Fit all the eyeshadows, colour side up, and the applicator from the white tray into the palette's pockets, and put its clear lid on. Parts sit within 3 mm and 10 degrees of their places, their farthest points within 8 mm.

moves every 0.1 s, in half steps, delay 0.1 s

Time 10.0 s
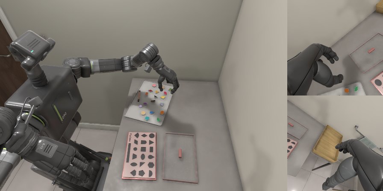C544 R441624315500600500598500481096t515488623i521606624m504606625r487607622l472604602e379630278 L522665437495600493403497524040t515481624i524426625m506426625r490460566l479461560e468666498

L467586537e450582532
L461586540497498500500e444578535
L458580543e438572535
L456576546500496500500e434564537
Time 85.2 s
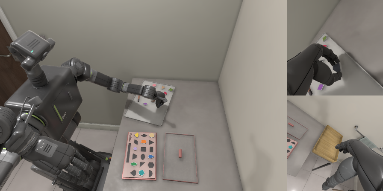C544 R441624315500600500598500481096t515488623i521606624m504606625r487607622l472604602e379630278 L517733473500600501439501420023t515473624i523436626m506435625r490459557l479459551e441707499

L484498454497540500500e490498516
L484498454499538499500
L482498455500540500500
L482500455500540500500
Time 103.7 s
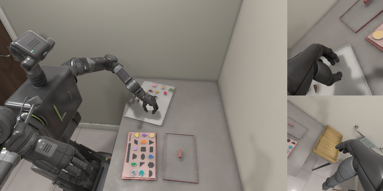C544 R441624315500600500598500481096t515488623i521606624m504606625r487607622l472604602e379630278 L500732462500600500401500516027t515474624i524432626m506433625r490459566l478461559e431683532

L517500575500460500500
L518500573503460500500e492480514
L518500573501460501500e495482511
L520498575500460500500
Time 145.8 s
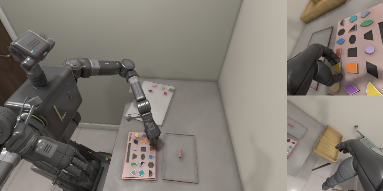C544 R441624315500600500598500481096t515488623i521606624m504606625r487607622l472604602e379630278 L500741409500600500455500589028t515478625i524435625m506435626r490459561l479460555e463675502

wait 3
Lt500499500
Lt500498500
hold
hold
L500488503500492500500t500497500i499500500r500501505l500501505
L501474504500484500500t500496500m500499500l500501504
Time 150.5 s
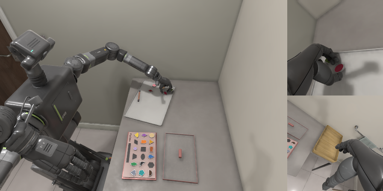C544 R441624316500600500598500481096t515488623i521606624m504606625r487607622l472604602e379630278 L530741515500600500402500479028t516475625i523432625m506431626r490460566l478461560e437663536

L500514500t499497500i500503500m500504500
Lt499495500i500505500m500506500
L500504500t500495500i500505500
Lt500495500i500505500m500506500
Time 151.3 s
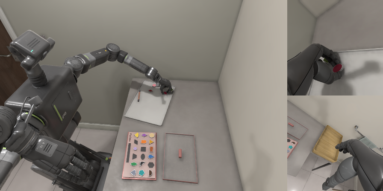C544 R441624316500600500598500481096t515488623i521606624m504606625r487607622l472604602e379630278 L530744516500600500403500477019t515472625i524438626m507438626r490460566l478461560e438665535

L497496500
L499486499i499504499r500500497l501499497
L499472496r500500497
L496456487l500500498
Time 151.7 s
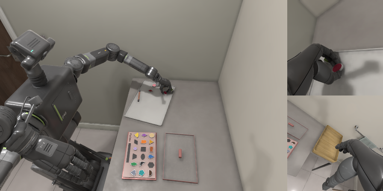C544 R441624316500600500598500481096t515488623i521606624m504606625r487607622l472604602e379630278 L530743516500600500403500477017t515470624i523438625m507438625r490460563l479460557e438665535

L489450468500504500500r500500497l500500498
L482456438500506500500
L474470414500506500500r500500497l500499498
L468482400500506500500
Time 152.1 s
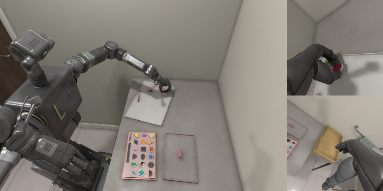C544 R441624316500600500598500481096t515488623i521606624m504606625r487607622l472604602e379630278 L527734507500600500402500479017t515470624i523438625m507438625r491460560l479460555e436662537

L467492396500506500500r500499498l500499498
L467498393500506500500e526510481
L467498396500506500500
L467498393500506500500r499499499l500499498
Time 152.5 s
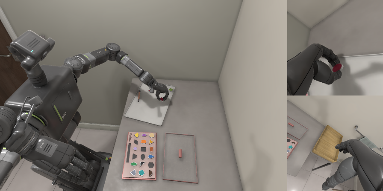C544 R441624316500600500598500481096t515488623i521606624m504606625r487607622l472604602e379630278 L521732486501600500401501483017t515470624i523438625m507438625r491459558l478459553e439664535

L467498396501506501500
L465500395499506501500
L467500396499506501500r500499499
L467500396499506501500e543522450
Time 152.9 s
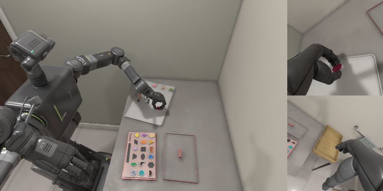C544 R441624316500600500598500481096t515488623i521606624m504606625r487607622l472604602e379630278 L514732464500600500401500487017t515470624i523438625m507438625r490458557l478458551e446668528

L467498396500506500500
L467498396500506500500
L467500396500506500500
L465498397500508500500
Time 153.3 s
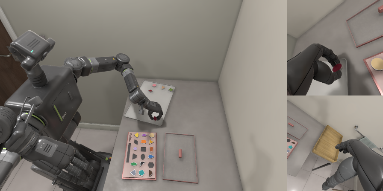C544 R441624315500600500598500481096t515488623i521606624m504606625r487607622l472604602e379630278 L507732442500600500400500492017t515470624i523438625m507438625r490458556l478458551e455674517

L465498397500508500500e538522423
L465498397500506500500e537518416
L468498397500506500500e532520412
L467498396500506500500e525522408
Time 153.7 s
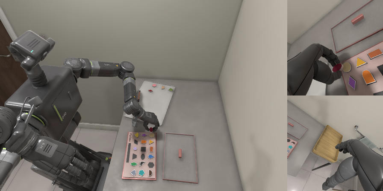C544 R441624315500600500598500481096t515488623i521606624m504606625r487607622l472604602e379630278 L500732421500600500400500496017t515470624i523438625m507438625r490458556l478458551e462679501

L465500397500506500500e521520406
L465500397499506501500e516516402
L468504403499506501500e509514406
L470508410499506499500e503514414
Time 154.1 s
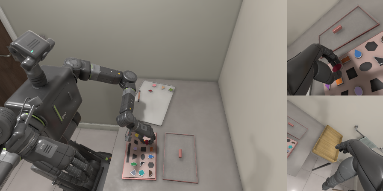C544 R441624315500600500598500481096t515488623i521606624m504606625r487607622l472604602e379630278 L494733399500600500400500501017t515470624i523438625m507438625r490458556l478458551e467683482

L475516428499506499500e497514428
L482524449
L490524471
L494520489500502500500
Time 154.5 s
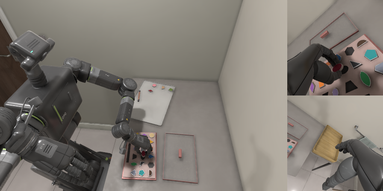C544 R441624315500600500598500481096t515488623i521606624m504606625r487607622l472604602e379630278 L489736386500600500400500504017t515470624i523438625m507438625r490458556l478458551e467686467

L497510500
L500504503
hold
hold
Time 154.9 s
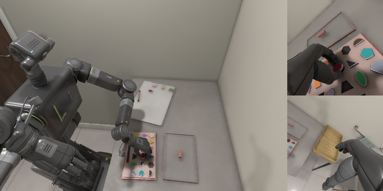C544 R441624315500600500598500481096t515488623i521606624m504606625r487607622l472604602e379630278 L489739385500600500400500505017t515470624i523438625m507438625r490458556l478458551e466687466

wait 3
L499496504
hold
L500498503
hold
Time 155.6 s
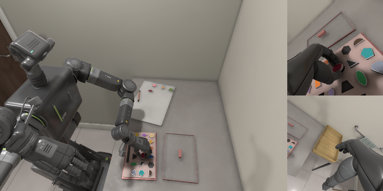C544 R441624315500600500598500481096t515488623i521606624m504606625r487607622l472604602e379630278 L489739385500600500400500505017t515470624i523438625m507438625r490458556l478458551e466687466

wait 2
L497498503
L496500504500502500500
L496504504
L497506503
L499506501
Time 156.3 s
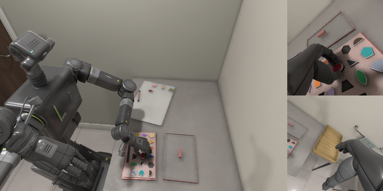C544 R441624315500600500598500481096t515488623i521606624m504606625r487607622l472604602e379630278 L488739385500600500400500506017t515470624i523438625m507438625r490458556l478458551e466688466

L499506501t501494499i500504499m499503499r500499500
Lt500498500i500501500m500501500
Lt500501500i500499500m500499500r500501500
Lt500501500i500498500r500501500
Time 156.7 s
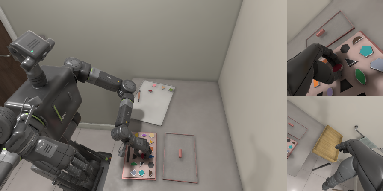C544 R441624315500600500598500481096t515488623i521606624m504606625r487607622l472604602e379630278 L488741385500600500400500506018t515471624i524438625m506438625r490457556l478458551e465688466

Lt500502500i500498500m500498500
Lt500502500i500497500m500497500
Lm500498500
Lt500502500
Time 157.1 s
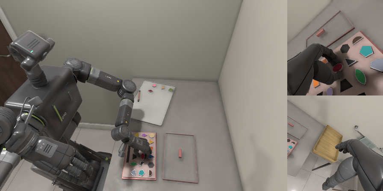C544 R441624315500600500598500481096t515488623i521606624m504606625r487607622l472604602e379630278 L488741385500600500400500506022t515472624i524435626m507436626r490458556l478458551e465688466

hold
hold
L500488503500496500500t500501500i500499500m500499500
L500474506500494500500
L502464521500490500500i500499500m500498500r500500503l500502503
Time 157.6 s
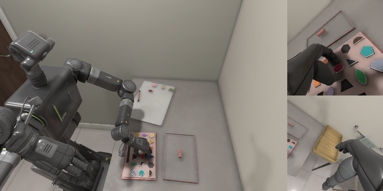C544 R441624315500600500598500481096t515488623i521606624m504606625r487607622l472604602e379630278 L488740385500600500400500505025t515474624i524433626m507434626r490458556l478458551e465688466

L505464544500486500500i500499500m500498500r500501504l500501503e509484528
L509472575500484500500r500503505l501502506e505486555
L510478596500484500500r500501506l500500504e500490578
L509490612500484500500l500500503e491492594
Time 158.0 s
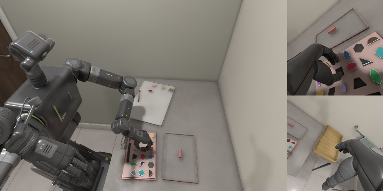C544 R441624315500600500598500481096t515488623i521606624m504606625r487607622l472604602e379630278 L489733393500600500400500496027t515475624i524432626m507432626r490460560l478459554e467685472

L509496617500484500500r500499503l500500502e485490599
L512498617500484500500r500500502e478488598
L512498617500484500500r500500502e472486598
L511498616500484500500l500500501e467480595
